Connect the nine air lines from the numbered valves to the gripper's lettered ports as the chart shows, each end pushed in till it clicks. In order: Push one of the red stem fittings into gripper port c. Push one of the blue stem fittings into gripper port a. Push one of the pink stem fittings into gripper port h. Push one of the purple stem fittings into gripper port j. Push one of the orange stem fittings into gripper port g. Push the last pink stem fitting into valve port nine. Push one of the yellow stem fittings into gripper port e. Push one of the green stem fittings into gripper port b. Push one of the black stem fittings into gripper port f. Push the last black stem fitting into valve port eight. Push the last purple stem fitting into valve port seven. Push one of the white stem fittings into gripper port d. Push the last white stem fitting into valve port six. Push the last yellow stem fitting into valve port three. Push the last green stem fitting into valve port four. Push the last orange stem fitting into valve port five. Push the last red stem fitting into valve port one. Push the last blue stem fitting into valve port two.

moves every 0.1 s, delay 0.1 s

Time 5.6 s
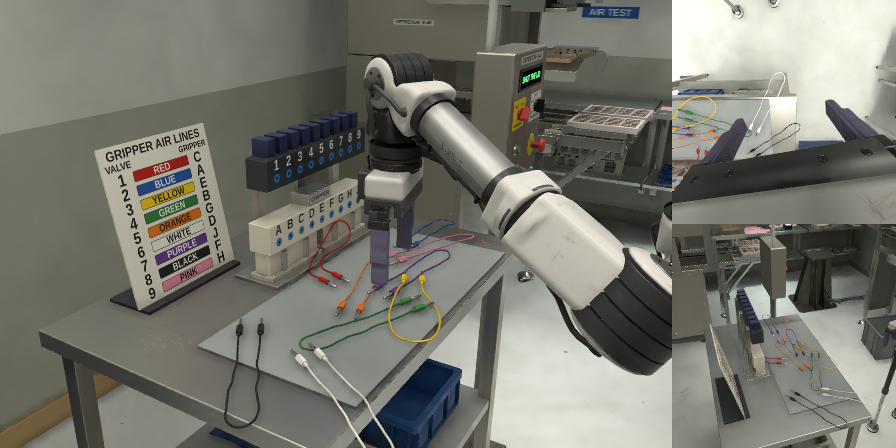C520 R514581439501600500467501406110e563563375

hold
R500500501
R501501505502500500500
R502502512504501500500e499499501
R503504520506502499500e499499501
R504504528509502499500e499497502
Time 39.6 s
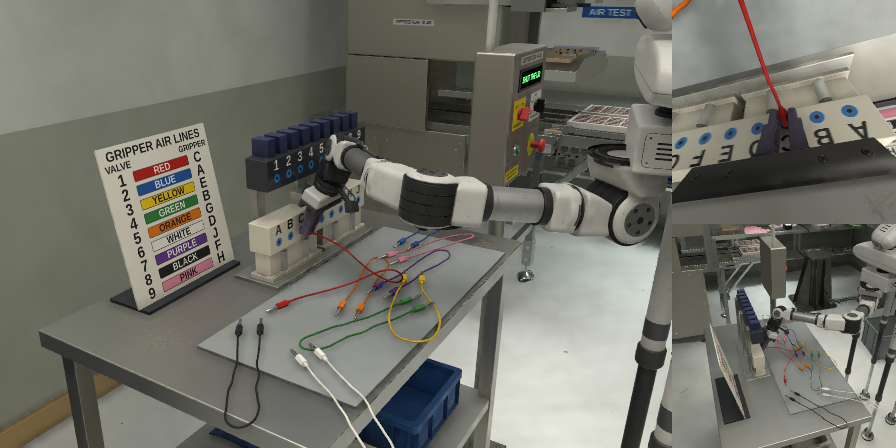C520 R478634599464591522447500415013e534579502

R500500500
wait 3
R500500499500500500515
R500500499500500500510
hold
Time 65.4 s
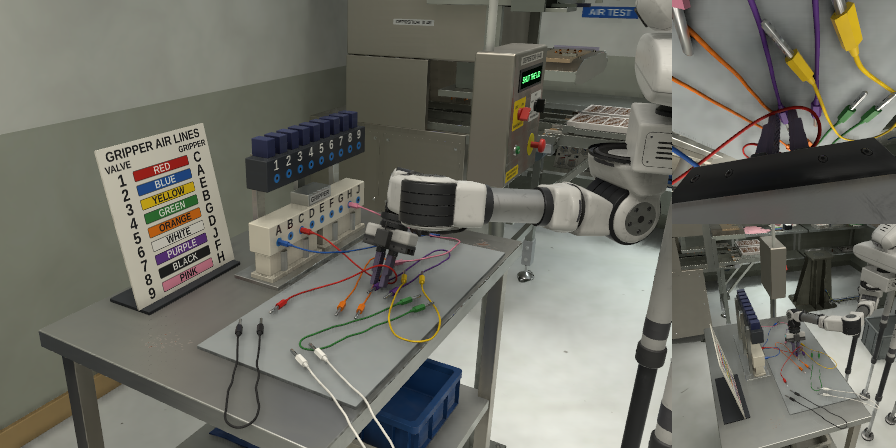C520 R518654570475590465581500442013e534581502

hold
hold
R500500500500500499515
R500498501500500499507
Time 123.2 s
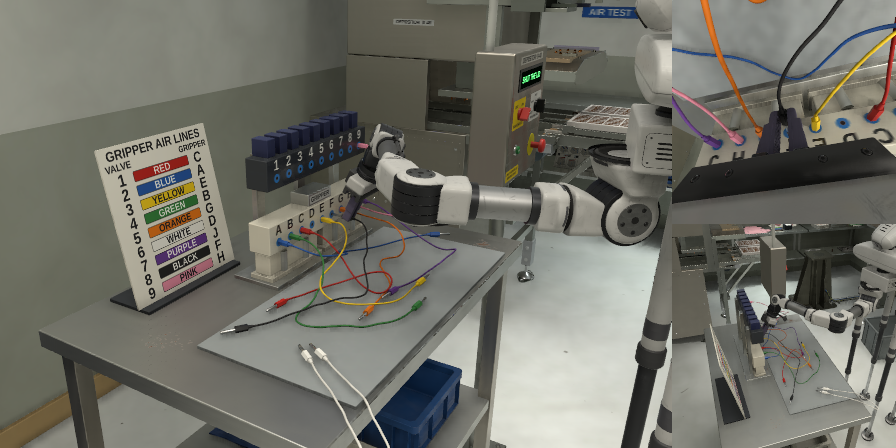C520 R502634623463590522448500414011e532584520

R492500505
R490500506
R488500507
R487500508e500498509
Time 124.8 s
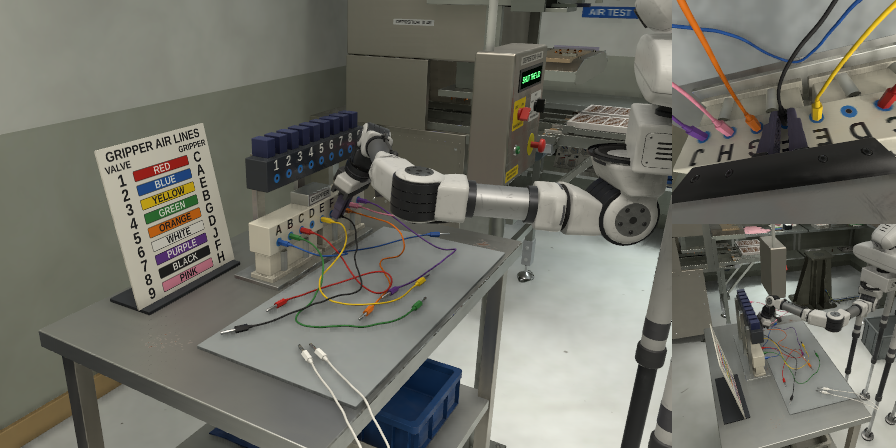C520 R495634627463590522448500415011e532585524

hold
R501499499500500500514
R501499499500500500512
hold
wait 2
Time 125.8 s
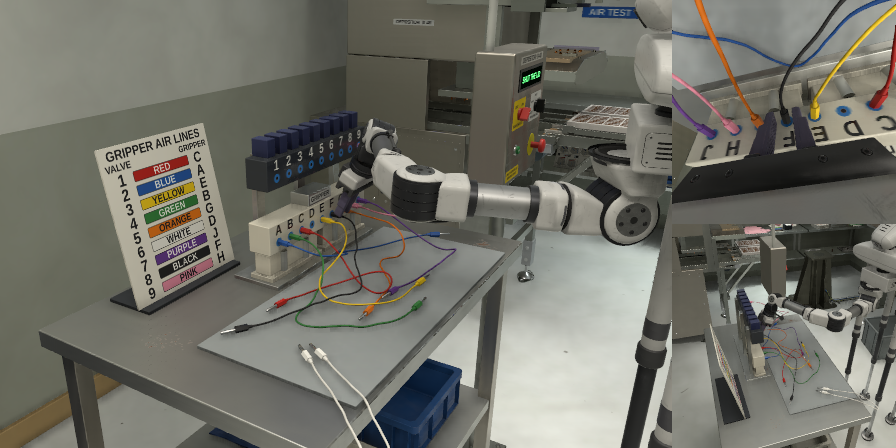C520 R499630624463590523448500414023e532583522

R499482453500490500500
R481492445500486499497
R469499441499484499500e505500461
R465502440499483499500e507498462
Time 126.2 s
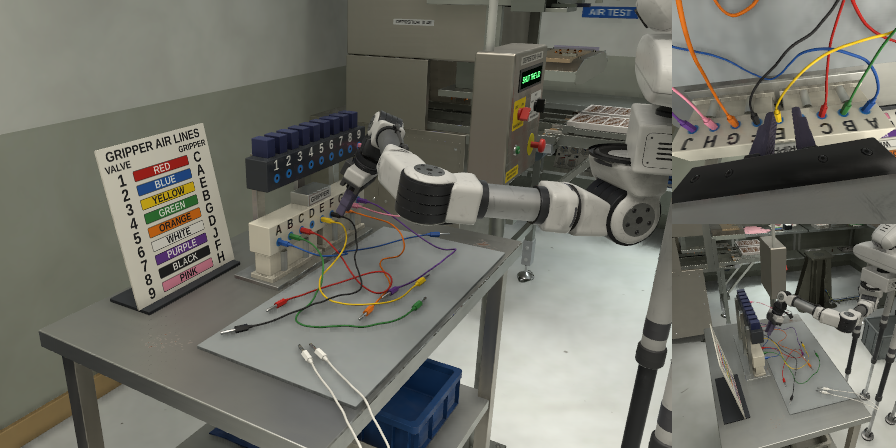C520 R497624605460590517462501408023e533579508

R465502441499483500500e508498465
R465502441500482500500e509500466
R465501441500482500500e509501470
R464501440500482500500e510500471
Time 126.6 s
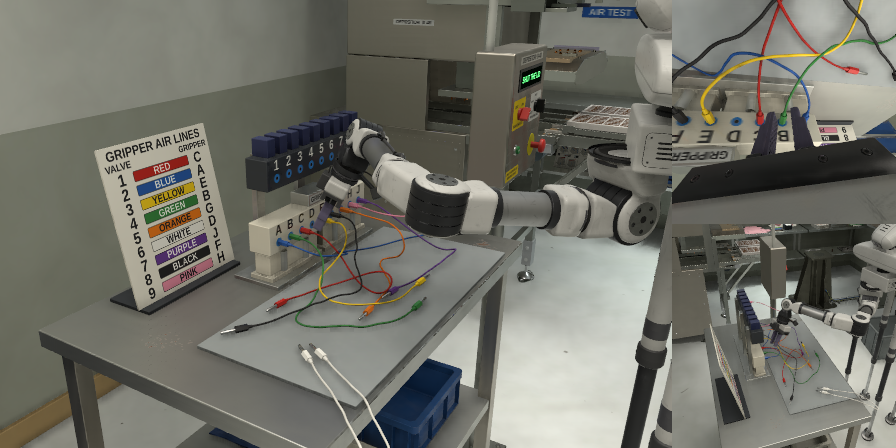C520 R483625581458590507485500401020e536579493

R465502441500483500500e509500476
R465501441500483500497e509500478
R466502441500483500497e508502481
R466502441499483500500e506502486
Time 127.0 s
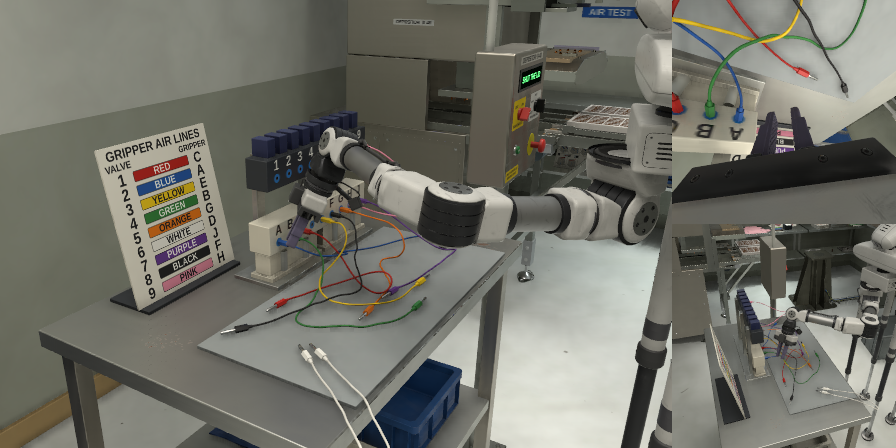C520 R469626558457590497509500400020e540579483

R466505442499483500500e505502489
R467508445500483500500e503504492
R471518451500484500500e502509494
R476529460500486500500e500514497
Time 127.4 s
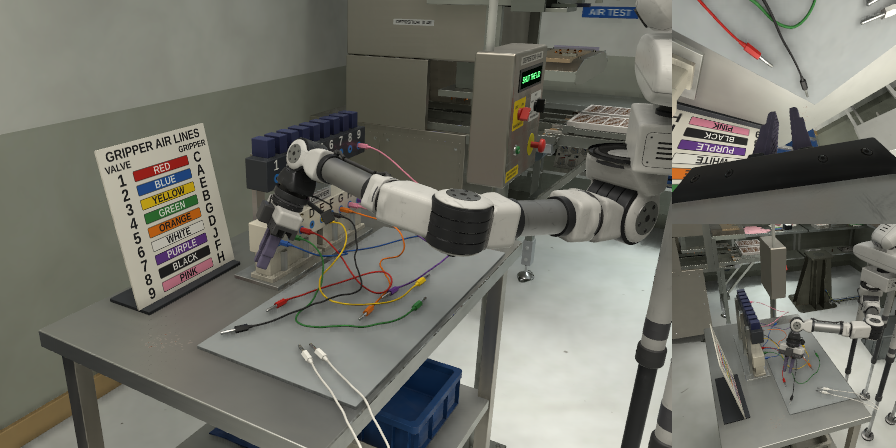C520 R456628535460591487532500405017e542581478

R483539472500489500500e499518500
R489543481500492500500
R494539490500494500500
R496530494500496501500
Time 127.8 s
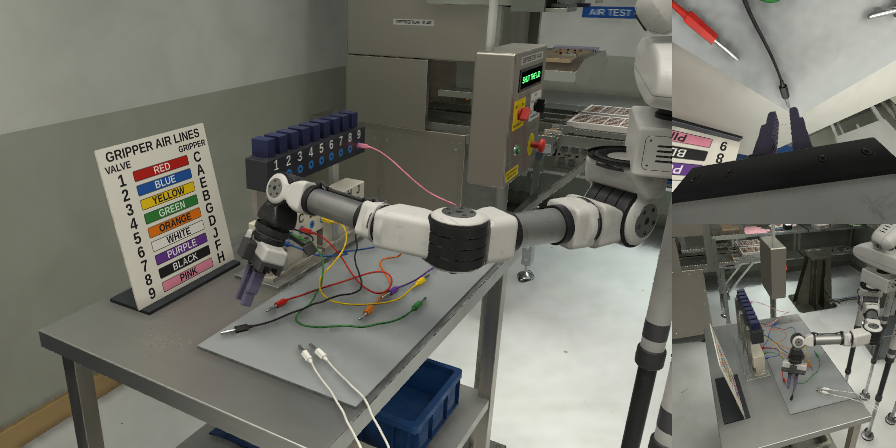C520 R450643524463591481545500411017e542588477

R498518497500498501500
R500508498500499500500
R500501500
hold
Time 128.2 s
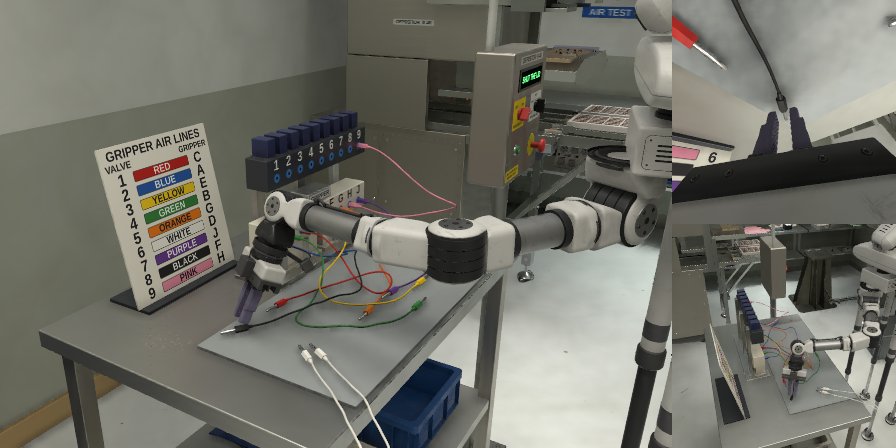C520 R449650523463591480548500412017e542592478

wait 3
R500499500
hold
R500499501
hold
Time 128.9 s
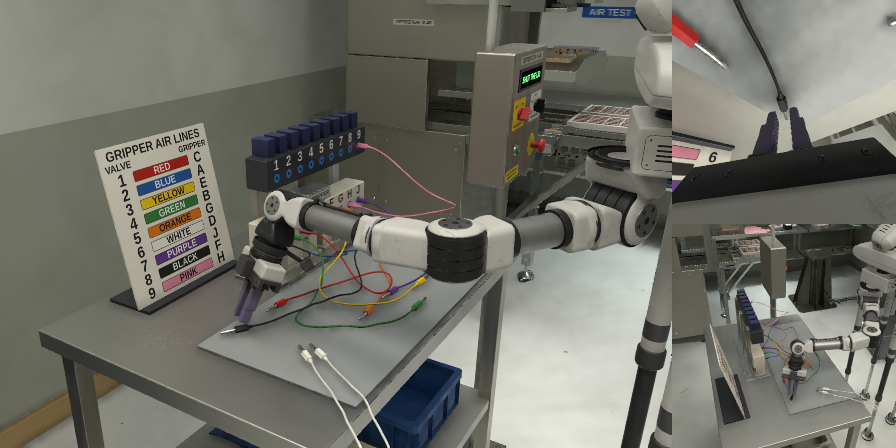C520 R449649523463591480548500412017e541592478

hold
hold
R501504499500501500500
R501508499500503500500
R502511500500504500500
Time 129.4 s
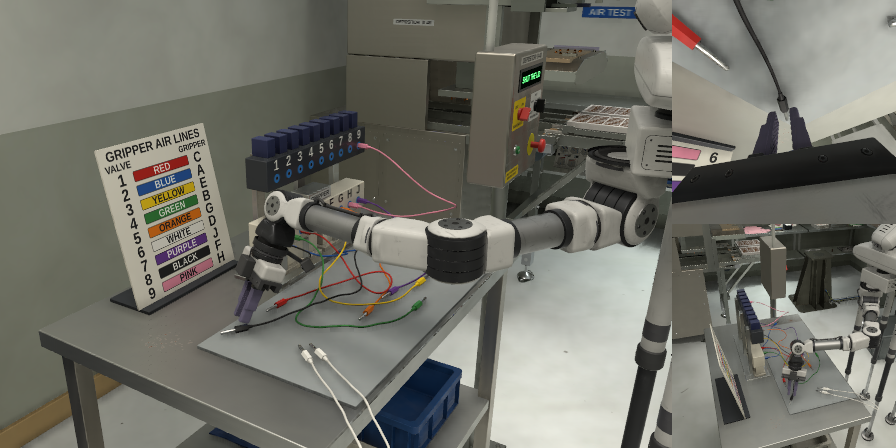C520 R449650523463591480547500412017e541592478

R501511501
R501512500500502500500
R500512499
hold
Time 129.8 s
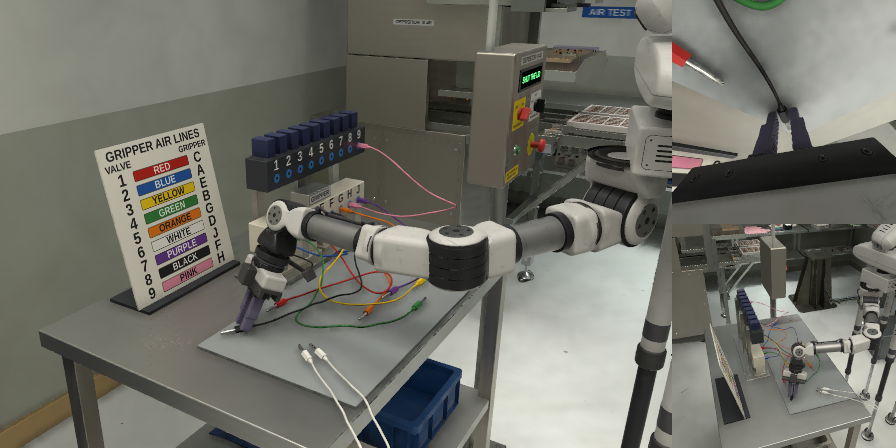C520 R450655523462591482543500410017e542595477

R500503500
hold
R500503500500500500483
hold
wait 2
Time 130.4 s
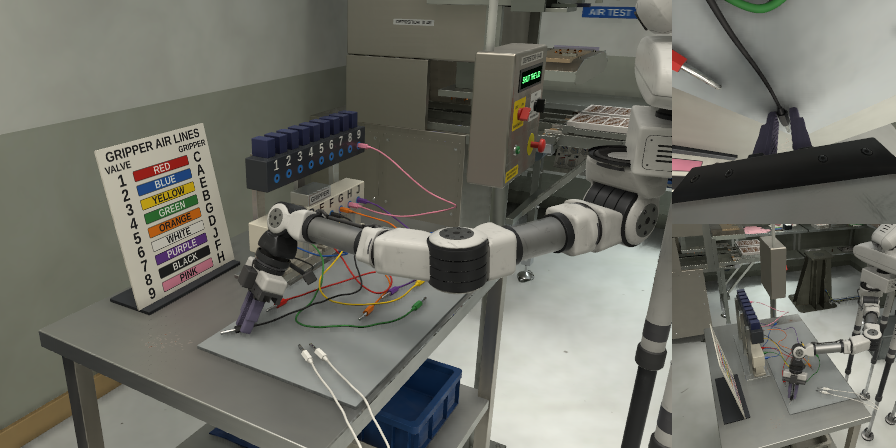C520 R450655523462590481543500410017e542596477

hold
hold
hold
hold
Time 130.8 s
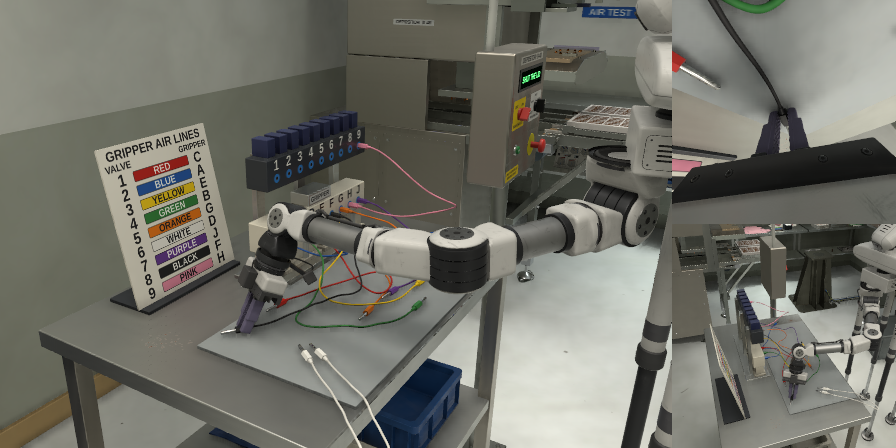C520 R450655523462590481543500410013e542596477

hold
R502488499
R505471497e503483493
R508451495
R510441495e506468491
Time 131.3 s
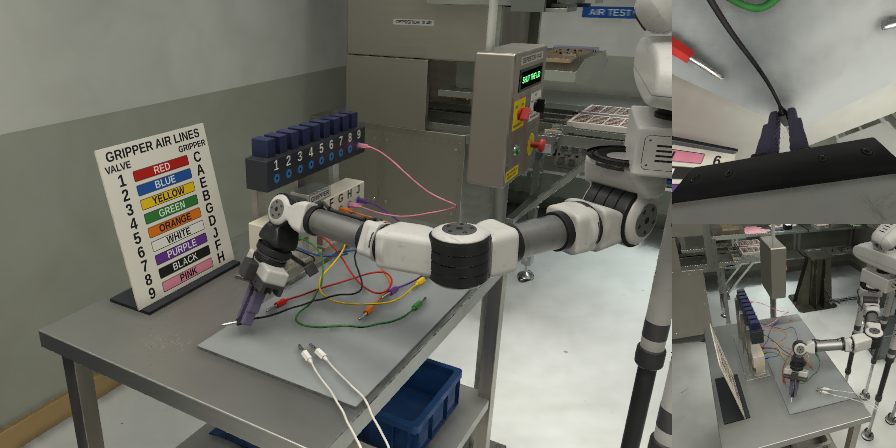C520 R451648522462591482543500410013e543593475

R511436495e507466492
R511434495499500500500e507464495
R512432496e507466497
R512432495e507467499
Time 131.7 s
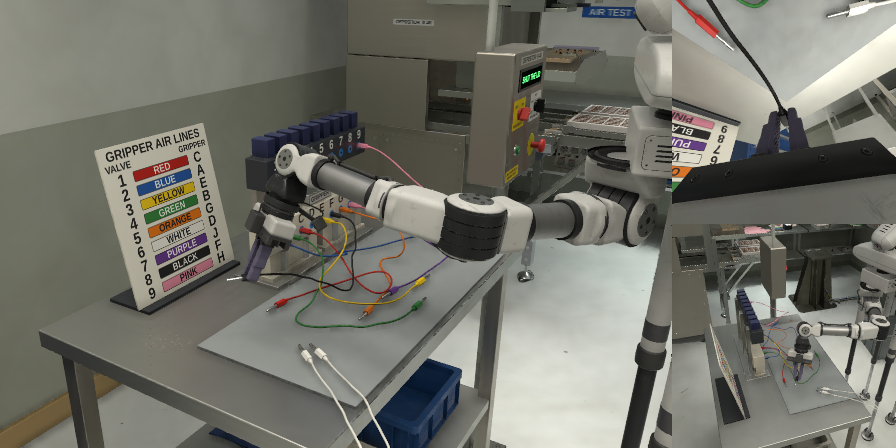C520 R455623520461590481543500410013e546580472

R513433496e508467500
R514436501500501500500e507469503
R521447518500505500500e506473505
R527460536500510500500e502479508
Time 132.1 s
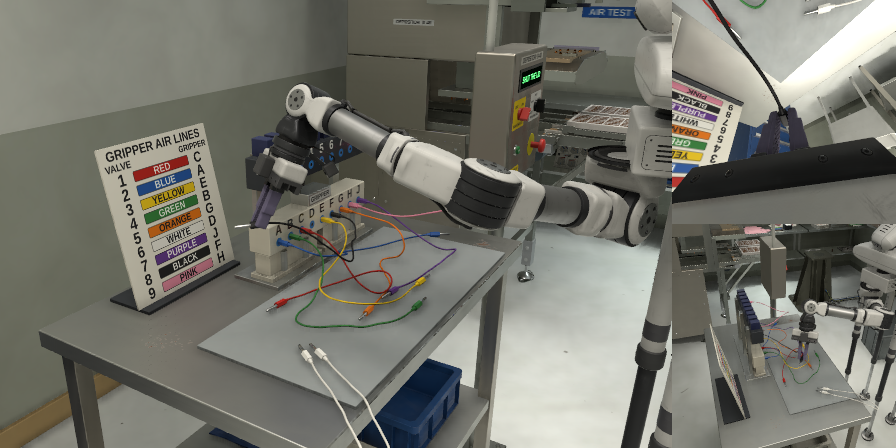C520 R461596520461590482542500409013e549567472

R531479552500513500500e498487511
R532493559500515500500e494495513
R533501561500515499500e492498516
R533501562500515499500e490498519
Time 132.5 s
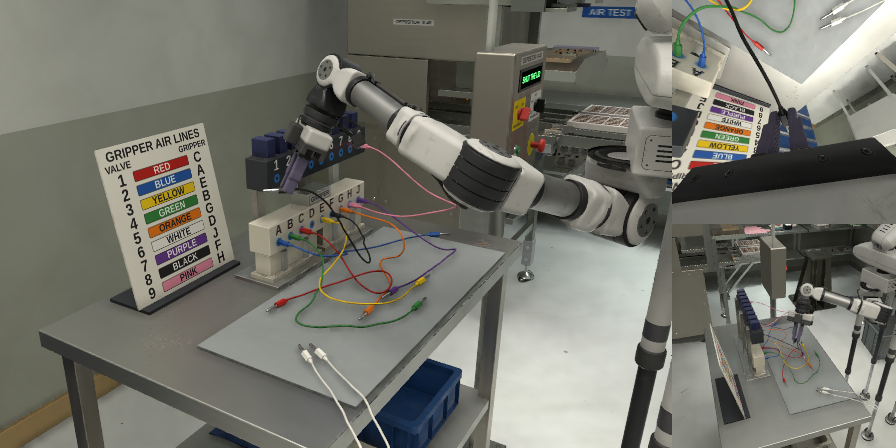C520 R473589540458590489525500403013e549561475

R532501562500515499500e489498523
R532501562500516500500e488500525
R532502562500516500500e489499527
R533501562500515500500e489497531
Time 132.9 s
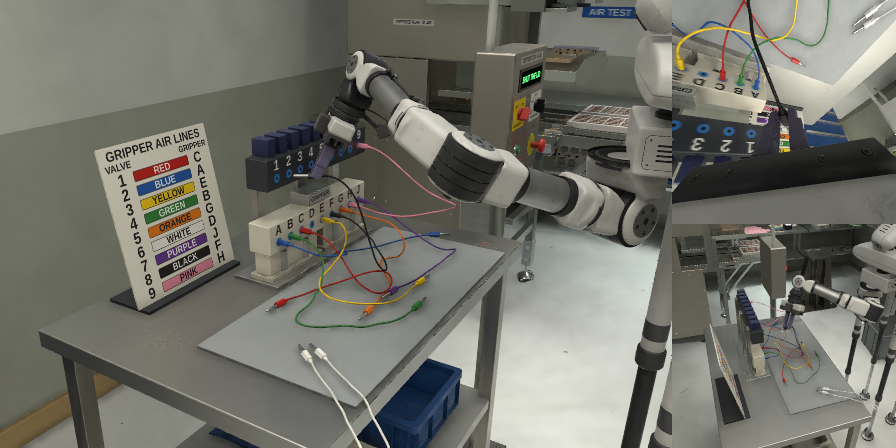C520 R486589565457590498504499400013e544560484

R533501562500515500500e489497535
R533501562501515500500e490498537
R533501562501516499500e491499539
R533501562500516499500e493498542
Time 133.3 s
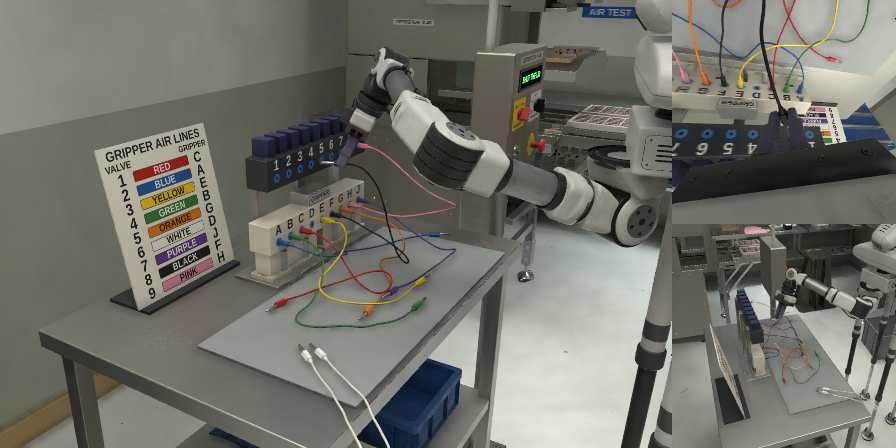C520 R499590590458590507483500401013e540559498

R533500562500515500500e494499546
R533501562500515500500e497498546
R532501562501515500500
R530502561501515500500
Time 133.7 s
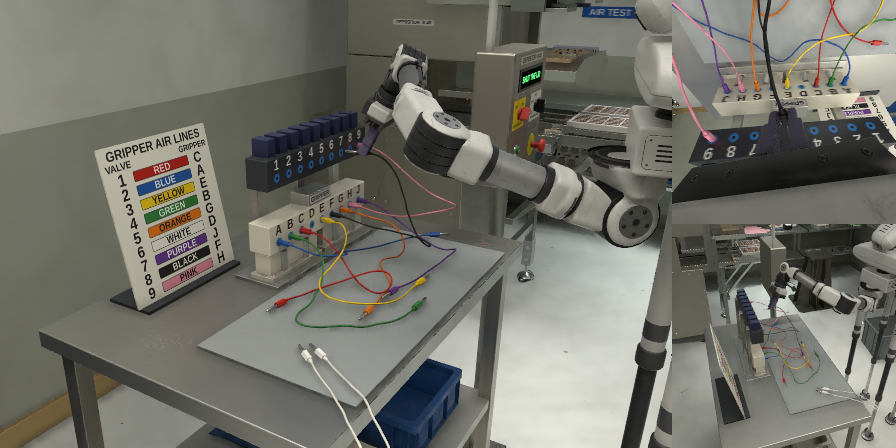C520 R512590615461591515463499407013e538559516

R520508557501513500500
R507514550500511500500e503508540
R493517536
R487516521
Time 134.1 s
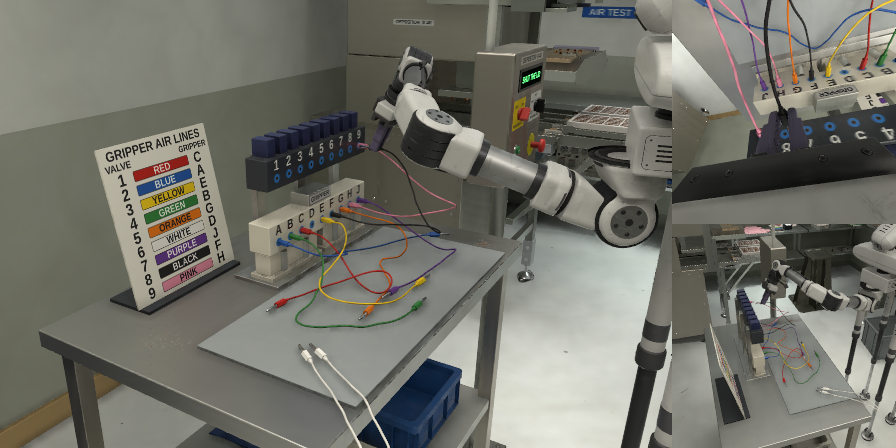C520 R518594637464591521448499415013e538561534

R489510508
hold
hold
hold
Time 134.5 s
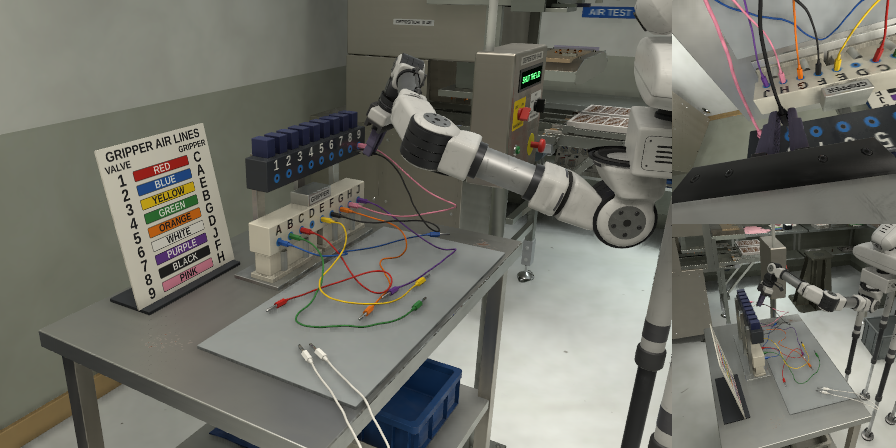C520 R515597640464591522447500415013e538563539

R499500500
R499500500500501500500
hold
hold
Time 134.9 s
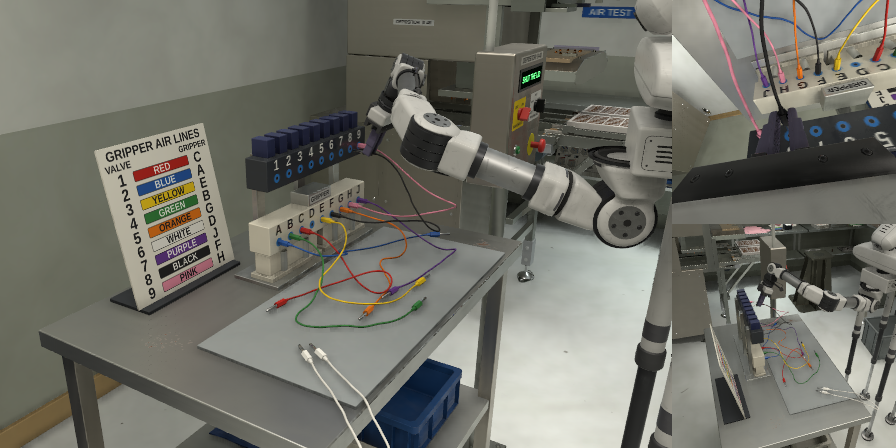C520 R515597640464591522447500415013e538564539

hold
R499499502
R497499503
R496499504
R495500503
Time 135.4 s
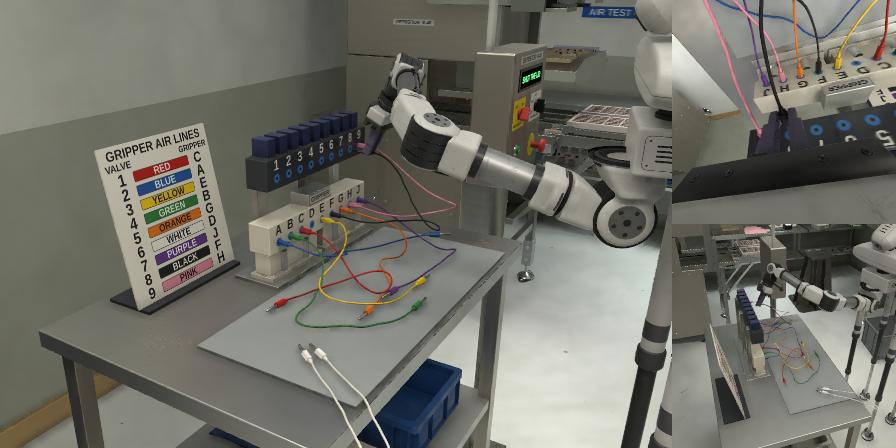C520 R514597641464591522447500415013e538564539

R495500504
R494500504
R492500505
R489500506
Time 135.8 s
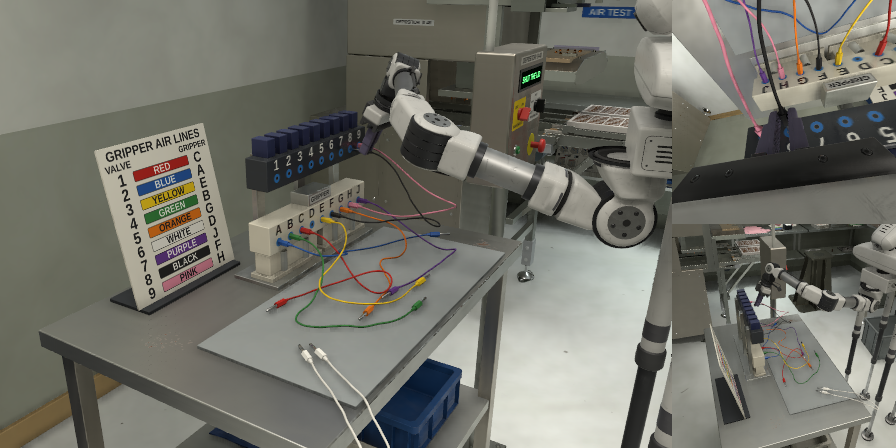C520 R512597642464591522447500415013e538564541

R488500507
R487500508
R486500509
R484501509e503499509
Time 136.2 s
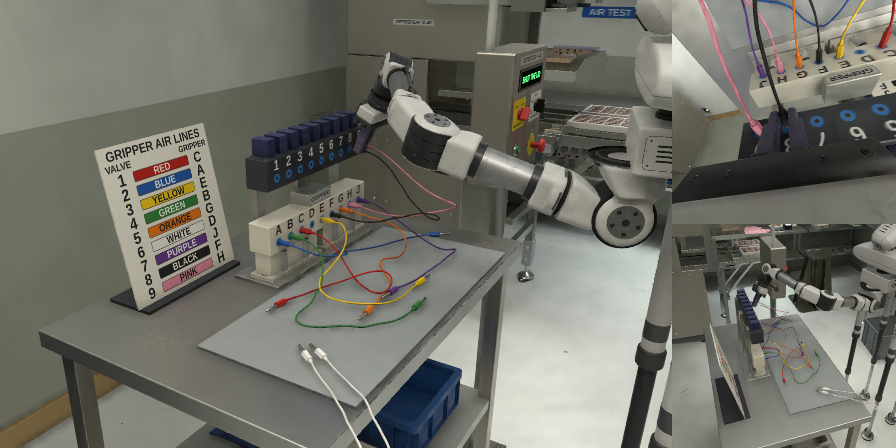C520 R508597644465591522447500415013e539565545

R488501507
hold
R497501501
R501501499
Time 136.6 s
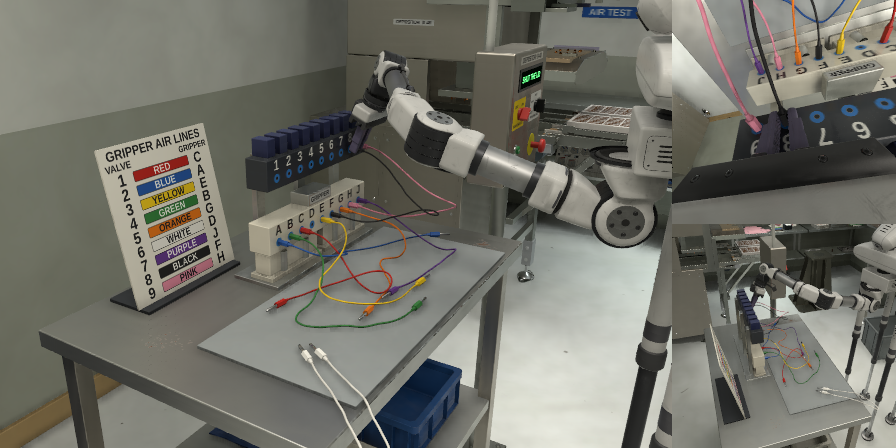C520 R506596646466592521447499415013e540565547

R502500498
hold
hold
R500499500
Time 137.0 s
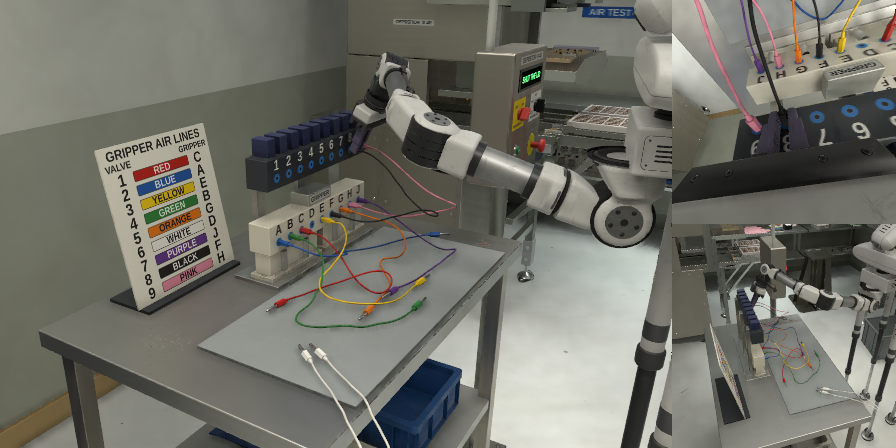C520 R506597646464591523447500415013e539564545

hold
hold
hold
R501499499500500500514
R501499499500500500510
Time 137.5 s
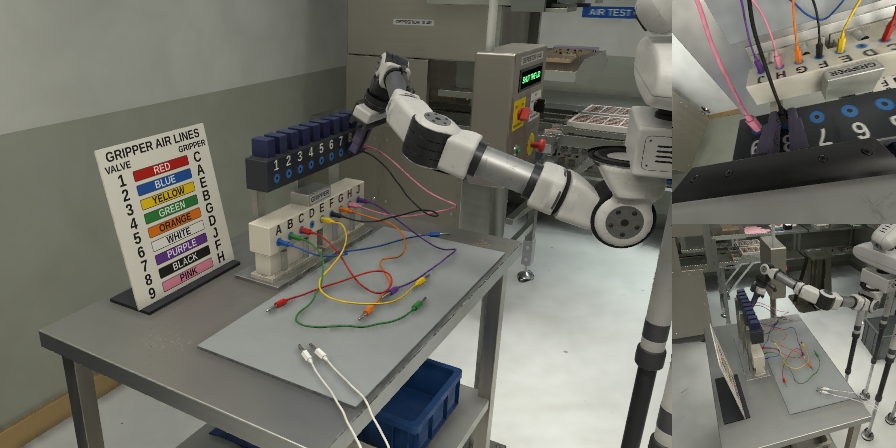C520 R506597646464591522447500415013e540565545

hold
hold
hold
R507494496
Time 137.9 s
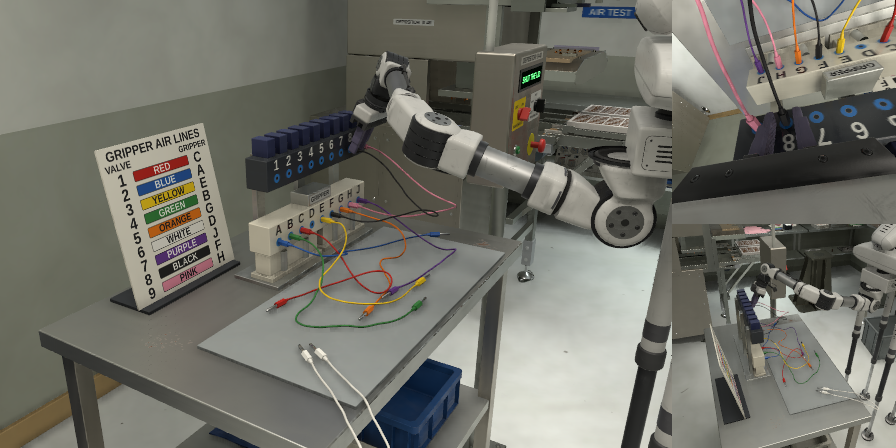C520 R507596645464591522447500415023e540564545

R516485489
R526480477501497500500
R530483464500491500500e498484468
R528498451500483500500e497486461
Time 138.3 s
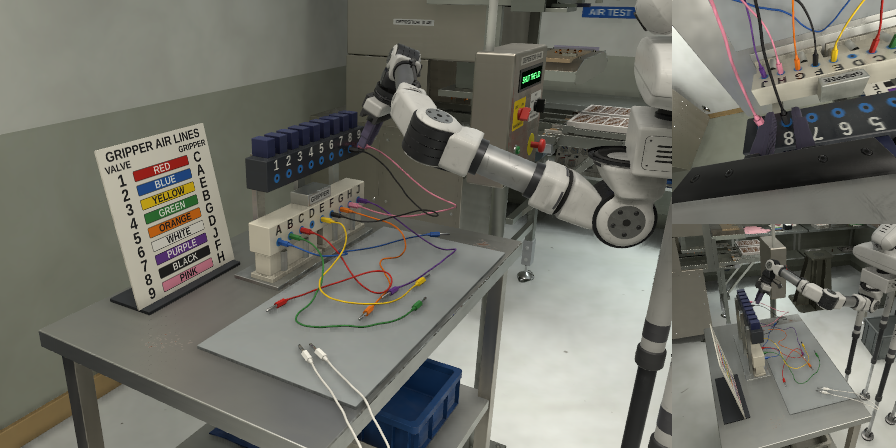C520 R514591640464590522449500414023e539562541

R522515441499476500497e496493458
R517528436500471499500e496499457
R515531435500470498500e498500459
R515531435499469498500e499501460
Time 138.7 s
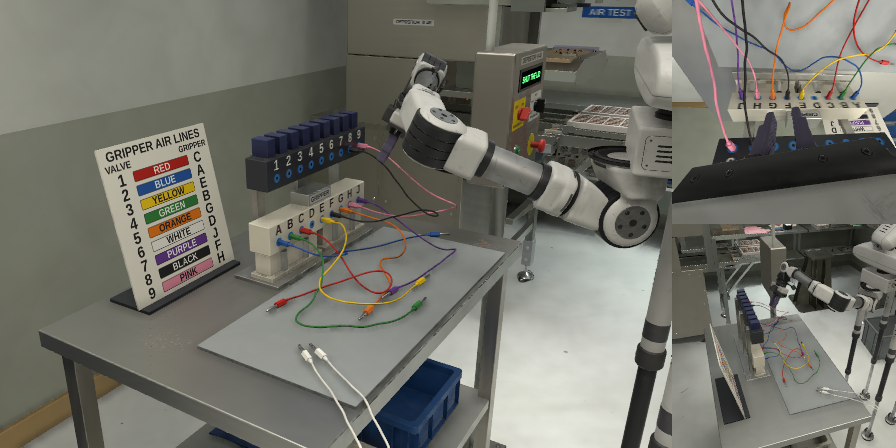C520 R522597616458590509480501402023e538558524

R516531434499469499500e500504462
R516531434499469499500e501506462
R515532434500469499500e504505462
R515531435500469499500e505506461
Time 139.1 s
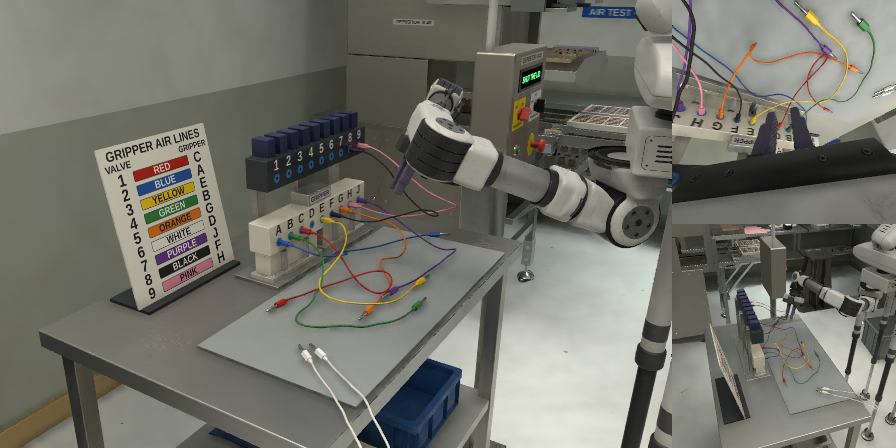C520 R529608591458590492521501402020e538560509

R515532435499469499500e506508460
R514536438499470499497e507510462
R513544444500470499500e507512466
R510554459500474499500e505505480
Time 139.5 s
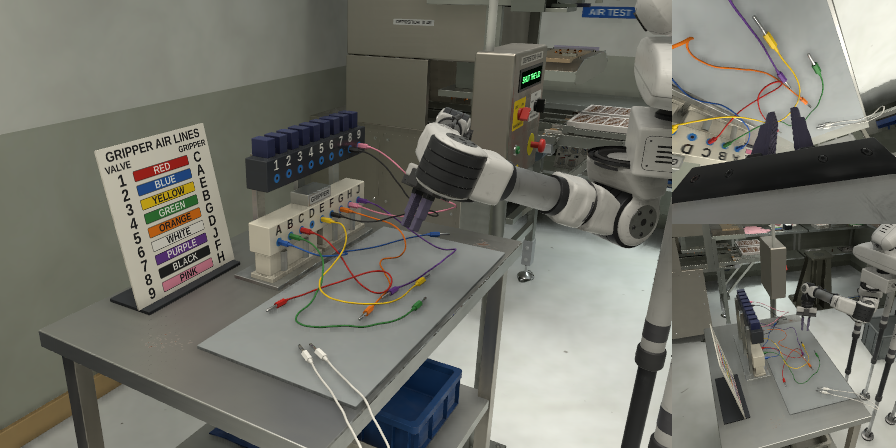C520 R535622566465590475558501419020e540562493

R505561477500479499500e498509497
R493557496500486499500e491517511
R481547510500491499500e487524518
R474528516500495499500
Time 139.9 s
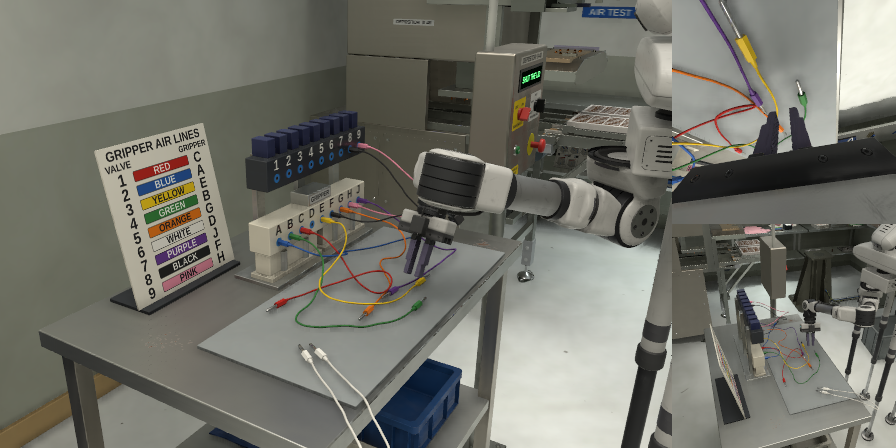C520 R535644558473590467578500437017e540567489

R475512516
R483502511
R492500505
hold
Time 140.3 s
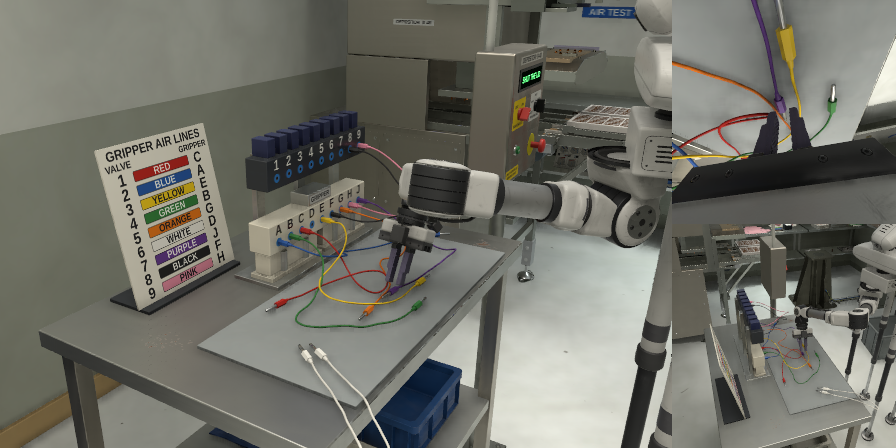C520 R526649563475591466580499439017e537573496

hold
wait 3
R500499500
hold
hold
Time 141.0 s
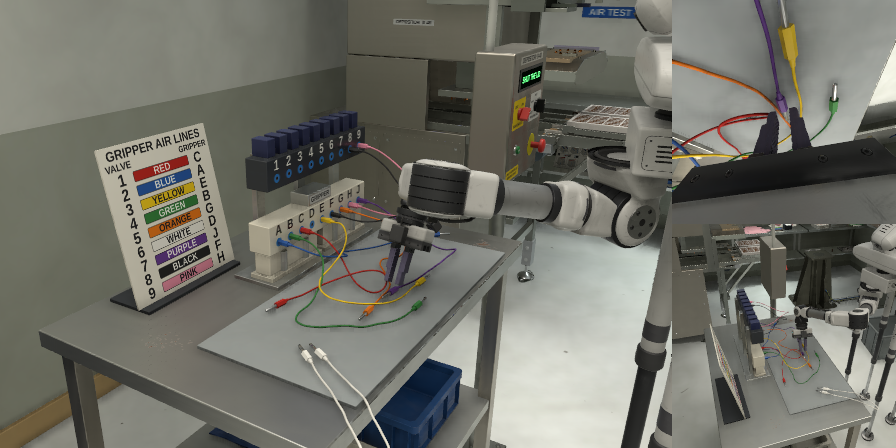C520 R526649563474591466579500439017e537573496

hold
R501505501
R502511503500501501500
R501515503
R500513501
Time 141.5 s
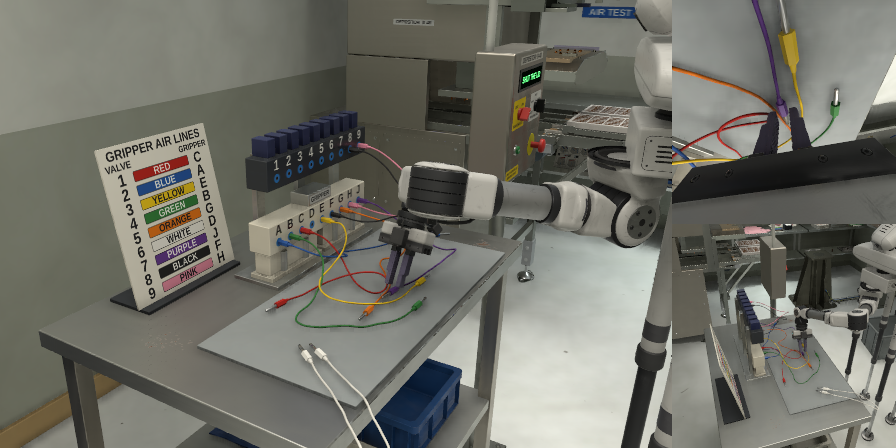C520 R527652564474590466579500439017e536574496

R500508500
hold
hold
R500501500500500499483
hold
